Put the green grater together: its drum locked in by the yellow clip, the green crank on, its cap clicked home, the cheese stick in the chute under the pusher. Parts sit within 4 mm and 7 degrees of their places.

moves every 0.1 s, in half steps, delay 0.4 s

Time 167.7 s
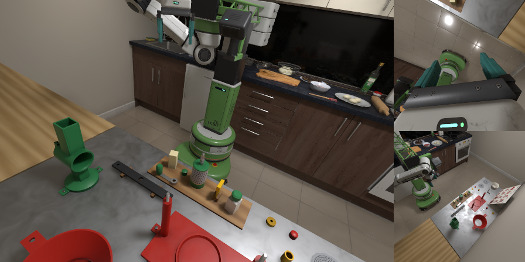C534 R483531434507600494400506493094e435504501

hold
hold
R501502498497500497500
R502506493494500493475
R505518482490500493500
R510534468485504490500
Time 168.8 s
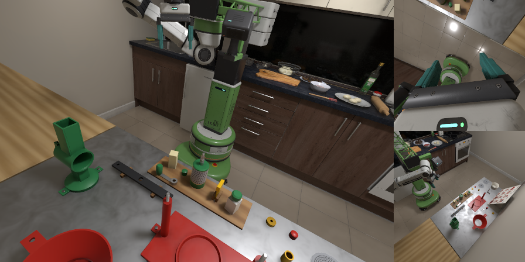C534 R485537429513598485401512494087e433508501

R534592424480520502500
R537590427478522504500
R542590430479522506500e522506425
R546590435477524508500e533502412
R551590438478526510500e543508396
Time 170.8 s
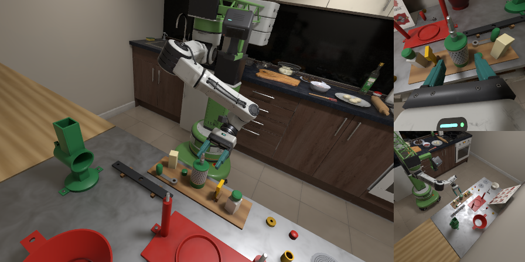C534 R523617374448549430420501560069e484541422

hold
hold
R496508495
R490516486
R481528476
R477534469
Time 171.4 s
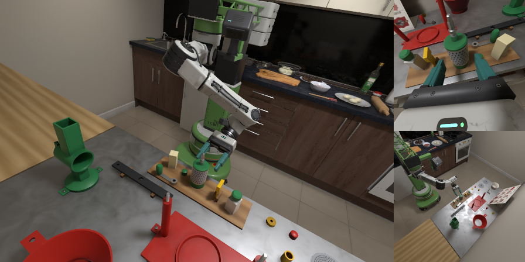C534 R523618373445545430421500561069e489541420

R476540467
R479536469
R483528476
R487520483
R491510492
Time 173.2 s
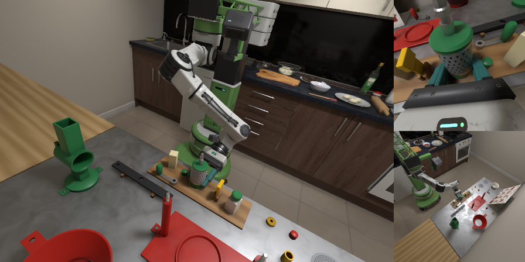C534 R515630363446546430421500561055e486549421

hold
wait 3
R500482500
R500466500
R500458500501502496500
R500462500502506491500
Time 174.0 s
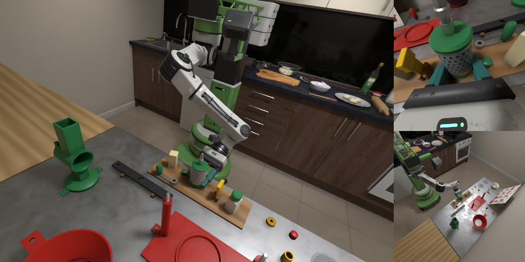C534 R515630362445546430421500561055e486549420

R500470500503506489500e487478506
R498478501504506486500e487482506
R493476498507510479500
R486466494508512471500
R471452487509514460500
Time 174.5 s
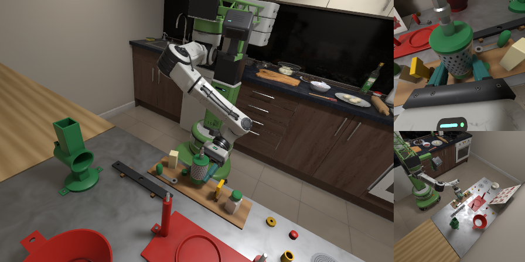C534 R515623363445548431422502563055e484544422

R458444485510514454500
R445440482508514448500
R435442483506512446500
R422450481499508446500
R412462475493508446500
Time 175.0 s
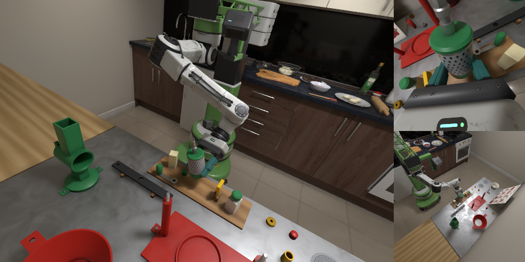C534 R512615361452563439430515570055e473538427

R405480465485508448500
R404498456478510450500
R408514447468510455500
R413522442462512461500e461590559
R422528439456514469500
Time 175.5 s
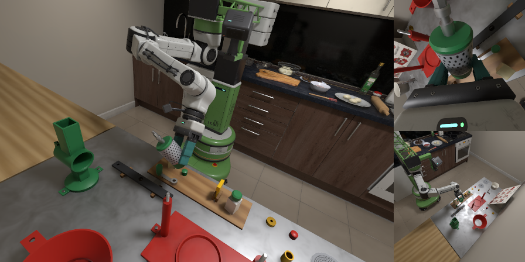C534 R494602357481581444451542577055e447538446

R434530442453516474500
R444526449450516477500
R449520458448514479500
R458514470449514483500
R464508483451514487500
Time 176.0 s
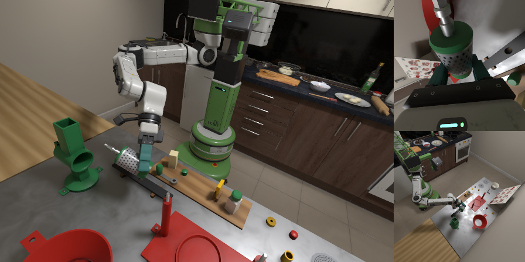C534 R471604343503564423480576562055e435559463

R472502496457512489500e556632536
R473500506467510493500e552606531
R465500516479508498500e527558530
R457500525e498516528
R459498524e480490526
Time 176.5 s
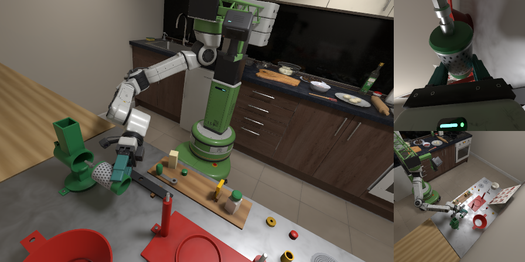C534 R458609334499525403500597525055e439590472

R466500520e478482519
R480500512
R493500504
hold
hold
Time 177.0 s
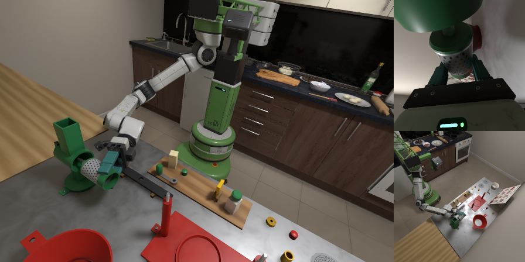C534 R448609338495508400504600508055e443601480

hold
R493498504
R486496508498502501500
R477496513
R475498515
R473498516
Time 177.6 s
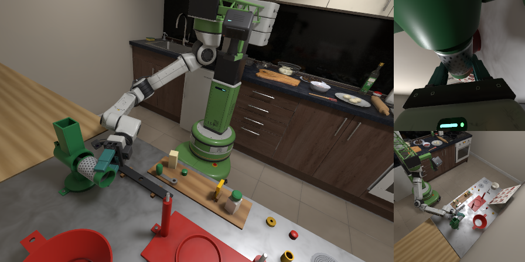C534 R446609339495508400504600508055e442600481

R475498515
R477498513
R475498513
R475498513
R479498512
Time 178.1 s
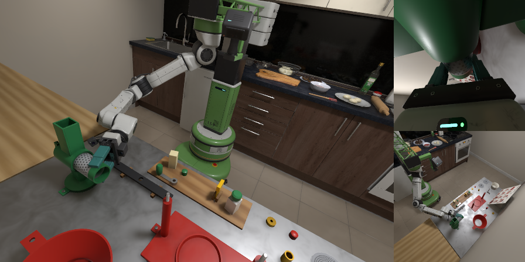C534 R440608343494508400504600507055e439598484

R488500508
hold
hold
R500500500502500499513
hold
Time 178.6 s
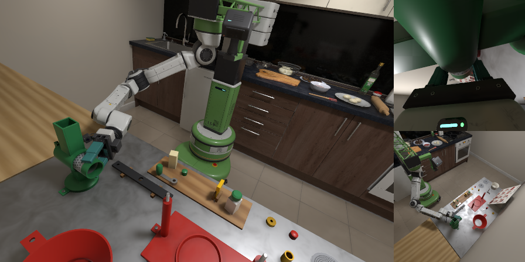C534 R434608346494508400504600507055e435592487

R500498500500500500500
hold
hold
hold
R504500501
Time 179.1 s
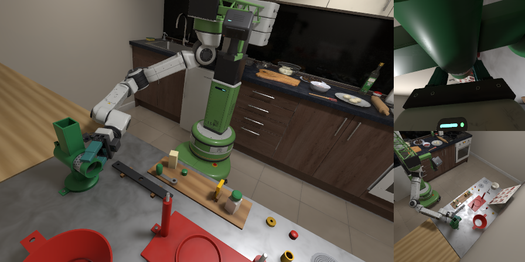C534 R434608346494508401504600508055e435591487

R515498502
R528496502
R545494504
R554490506e533558507
R547478505e528544504
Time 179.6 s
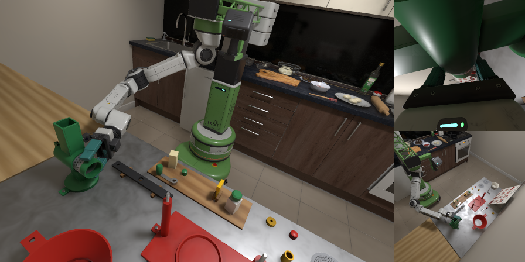C534 R434608346494508401504600508068e435591487

R530464504e517524501
R513458502e503504497
R501458502e493490498
R483472507e483478507
R471488515e476472517
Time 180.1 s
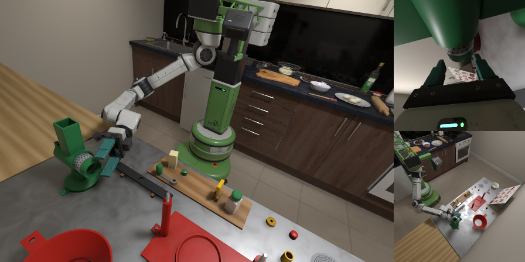C534 R444606347494508401504600508068e441603489

R466498518e475472522
R469498517e478474519
R477498513e484476515
R482500511e487482512
R491500507e491488507
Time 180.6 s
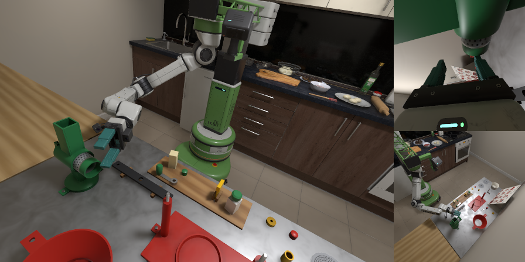C534 R443598349494508401504600508068e439600490

hold
hold
hold
R510496507
R525492514
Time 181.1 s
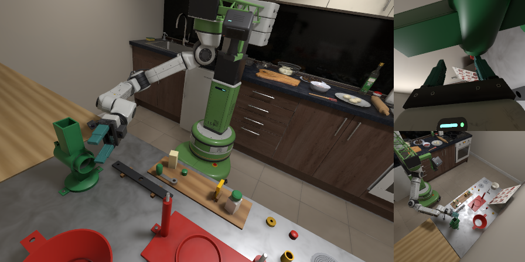C534 R438598352494508400504600508067e435595493

R541484528
R544480537e527548528
R537482535503500503500e515528525
R530488525506498507460
R540488518512494513460
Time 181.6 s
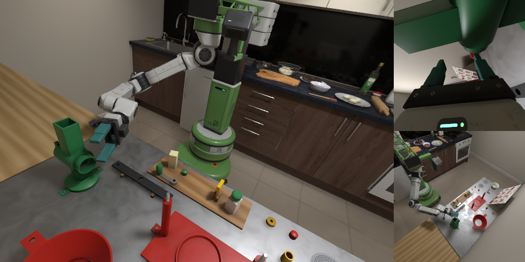C534 R440597354494508401504600508068e437598495

R558488513518490520460
R580486504525488528500e478458467
R596488493531488535500e475442441
R606490486532486539500e480430416
R609494481532486541465e488422399
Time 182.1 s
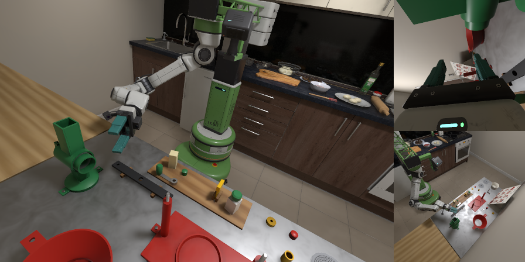C534 R450593361495512401499599512068e440604499

R609500480532486541500e501416387
R609504479532488539500e516414381
R609506481532488539500e532414379
R610510483532488541500
R608514484532488541500
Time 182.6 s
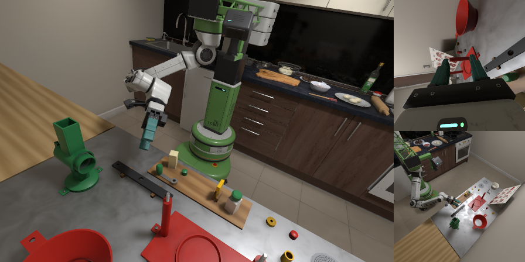C534 R475591359499537407467587535043e435589483

R608518484530488541500
R604522487530488541500
R603530489530488541500
R593536490530488539500
R581540492527490536500
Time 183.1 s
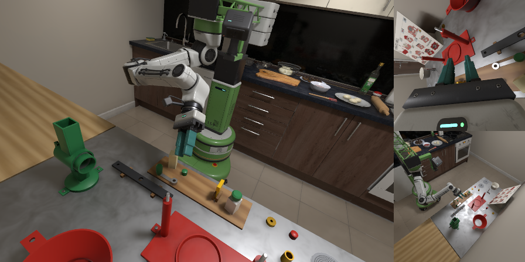C534 R503593353490561421436557552026e445568451

R555536495520494527500
R533532499514494521500
R513526501510496514500
R506520500507498509500
R502512499
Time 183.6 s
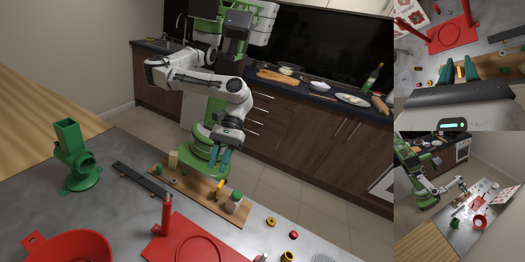C534 R528602349473574438417515554026e472557427

hold
hold
hold
R500508500500498500500
R498518501
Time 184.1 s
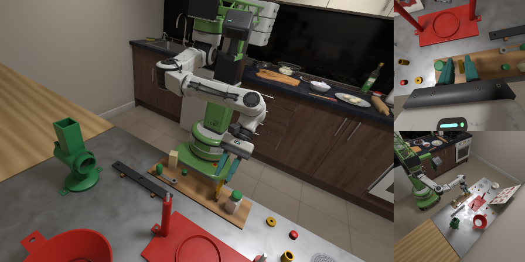C534 R533608349466576444415500552026e480557423

R498532501501498502500
R498540501
R500536500
R500524500
R500512500
hold
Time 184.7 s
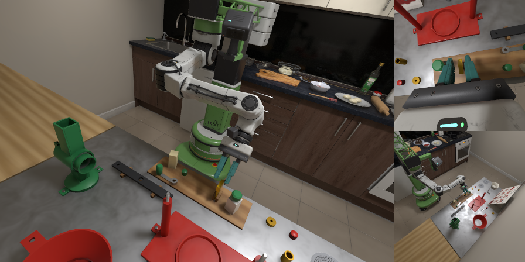C534 R533612349467576444414500551026e480559423

hold
R501500502500500500473
hold
hold
hold
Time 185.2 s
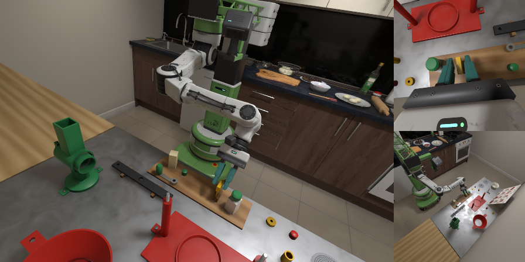C534 R532617349466575444414500551026e481562423

hold
hold
hold
hold
R500482500
R500466500
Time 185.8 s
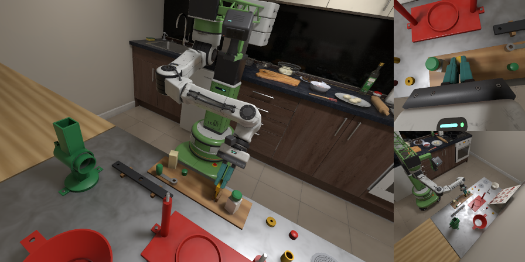C534 R533618349467575444414500551011e481562423

R498458501498498501500
R492458500496498501500
R470452504493498504500
R447450511491496507500
R418450519493496506500
R399454527495498504500
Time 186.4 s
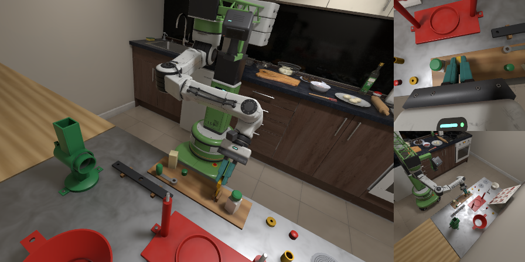C534 R532611349467575443413500550011e479558423

R388458532497498503500
R387462532e408468566
R385462533499500502500
R385464535
R387466534501500502500
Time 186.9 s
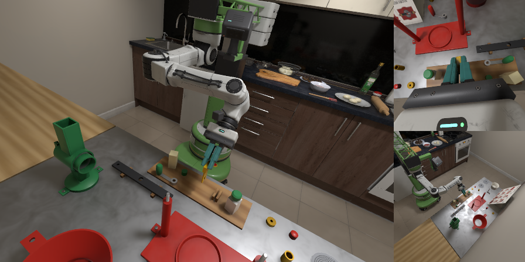C534 R516600353465570438412499548011e465552431

R387466532
R384466531502500501500
R383464529
R385464527502502501500
R384466525
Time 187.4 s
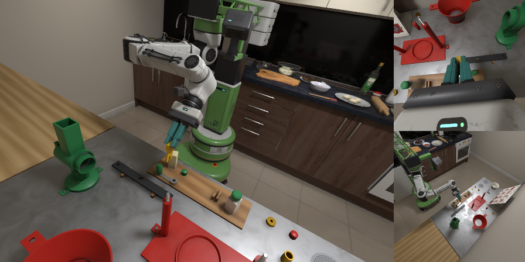C534 R487590362465569437412498547011e443545451

R383466519502500499500
R382466515504500499500
R381466507504502499500
R382470500504502499500
R382474488503502497500
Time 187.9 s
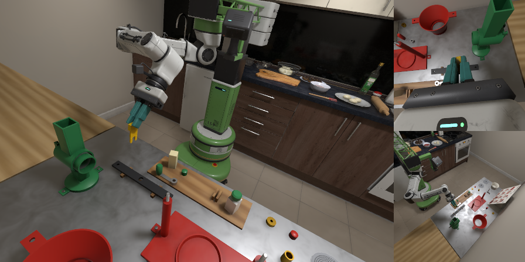C534 R457581370464570438412496548011e430542474

R385482475503502497500
R399498460503504495500
R418512453501504496500
R451524460501502496500
R476530476499502496500
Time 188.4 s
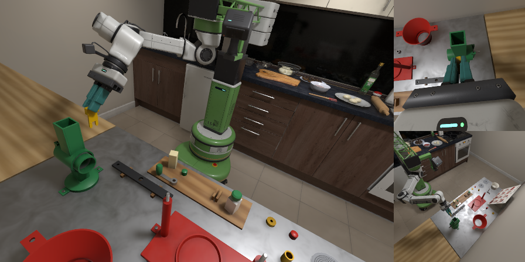C534 R426573372464573441413496548011e426541486

R493534490
R499534496
R502522499
hold
hold
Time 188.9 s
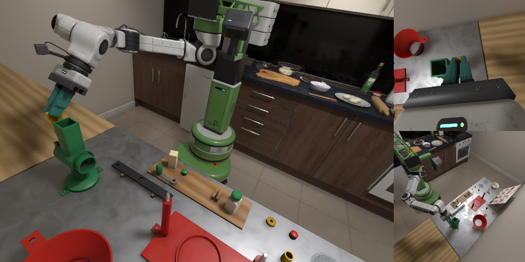C534 R407577363467575443414500550011e428545478

hold
R502504499
R504508499501502498500
R502510501
R501506502
R497504503
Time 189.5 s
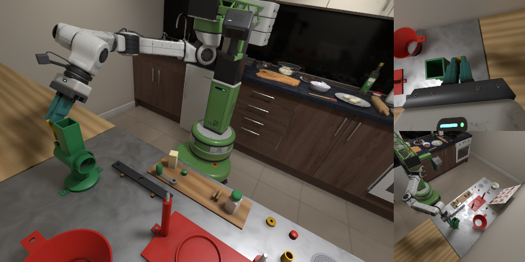C534 R407582362466575443414500551011e428547478

R495504504
R493504504
hold
R500502500501500502500
R504502499
